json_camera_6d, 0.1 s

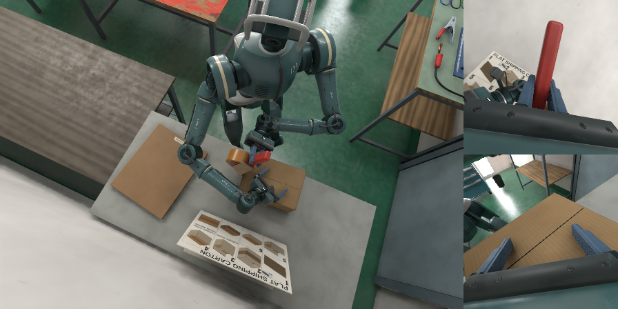R 193 116 1068, 67 -36 65, 62 75 -23, 108. L 89 28 908, -22 77 -59, -86 -44 -25, 22. Base. Camera 1162, 3 -31 -95
{"right": {"position": [0.193, 0.116, 1.068], "rotation": [0.408, -0.556, -0.724, 0.619, 0.751, -0.228], "gripper": 0.108}, "left": {"position": [0.089, 0.028, 0.908], "rotation": [0.451, -0.460, -0.765, -0.865, -0.436, -0.248], "gripper": 0.022}, "base": [0.000, 0.000, 0.000]}

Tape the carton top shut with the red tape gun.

{"right": {"position": [0.193, 0.118, 1.076], "rotation": [0.422, -0.563, -0.710, 0.618, 0.752, -0.228], "gripper": 0.108}, "left": {"position": [0.104, 0.029, 0.890], "rotation": [0.488, -0.446, -0.750, -0.850, -0.438, -0.293], "gripper": 0.000}, "base": [0.000, 0.000, 0.000]}
